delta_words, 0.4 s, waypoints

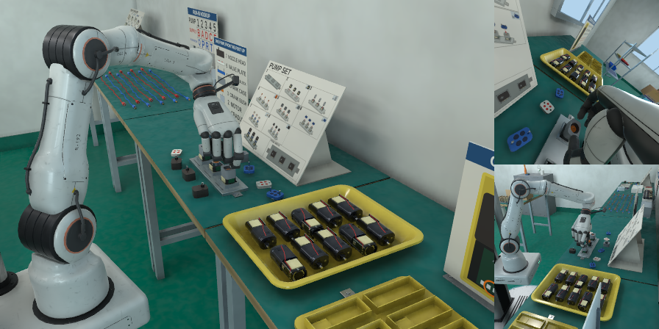R -67 519 1125, 1 100 -2, 44 -2 -90, 24, tips 24 35 154, 24 98 156, 9 62 105, -14 57 93, -30 56 84. Base. Camera 585, -1 42 91, 100 2 0

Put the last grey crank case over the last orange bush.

R right 21 down 8 away 154 tipleft 1 close 2t500501500i500498499m500500500r500500501l500500500 B500500500
